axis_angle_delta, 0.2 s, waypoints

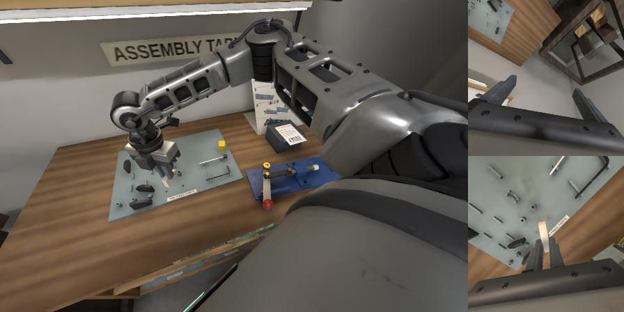R 435 -61 960, 1 -1 -100, -79 -61 0, 13. L 380 343 1440, 44 16 -88, -19 98 8, 110. Base. Head -39 48. Camera 102 -49 1335, 52 -42 -74, -62 -78 0

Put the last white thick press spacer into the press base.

right position: -2.5 -4.7 0.4; rotation: 0.10 0.16 0.98 2.6; gripper: 0.0
left position: 0.0 0.0 0.0
head: 0.1 0.0
